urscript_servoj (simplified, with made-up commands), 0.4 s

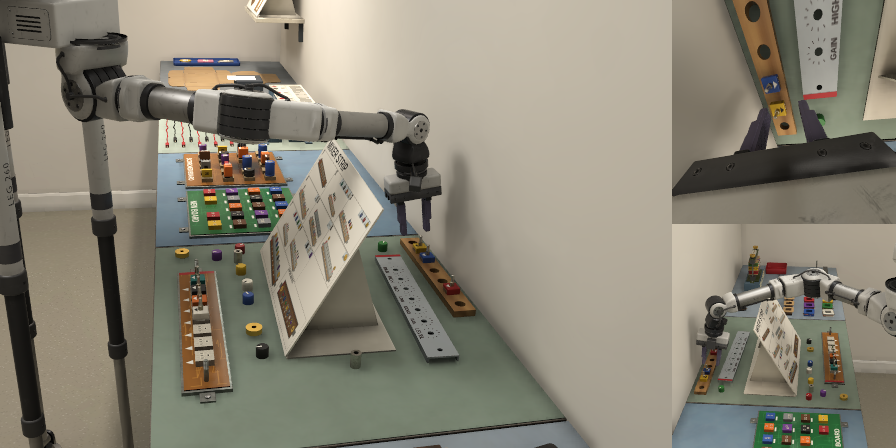R joints 17 92 -101 72 -88 73 115, 859 209 83, 13 7 -99, -86 -50 -15, 40. Torso joints 671. Base. Camera 1088 -1189 670, -26 89 -39, 95 30 4
servoj([0.3047, 1.6122, -1.7571, 1.2611, -1.5341, 1.2721, 2.0040])
rq_move(161)
set_torso([0.671])
set_base([0.000, 0.000, 0.0000])

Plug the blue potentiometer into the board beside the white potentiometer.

servoj([0.3068, 1.5999, -1.7627, 1.2276, -1.5386, 1.2603, 1.9738])
